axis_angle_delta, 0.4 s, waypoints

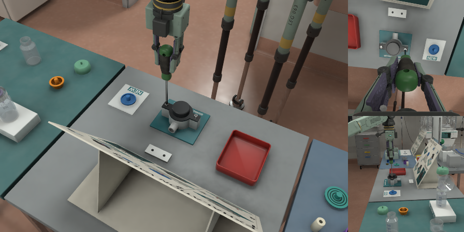R 685 112 216, 2 0 -100, 44 -90 1, 31. Camera 1087 562 734, -44 -46 -77, -74 68 2

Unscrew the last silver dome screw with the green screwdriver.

position: 0.0 0.0 0.3; rotation: 0.01 -0.04 -1.00 3.0; gripper: 2.1
